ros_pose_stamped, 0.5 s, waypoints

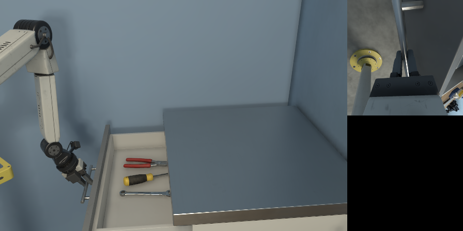R 458 68 742, 43 -19 -88, 63 -63 45, 12. Camera -64 -793 1464, 67 59 -44, 65 -76 -2
pose: {position: {x: 0.4584, y: 0.0684, z: 0.7417}, orientation: {x: 0.888, y: 0.391, z: 0.166, w: 0.179}}
gripper: {position: 0.0118}

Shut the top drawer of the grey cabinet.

pose: {position: {x: 0.6027, y: -0.0760, z: 0.7414}, orientation: {x: 0.874, y: 0.388, z: 0.186, w: 0.226}}
gripper: {position: 0.0001}
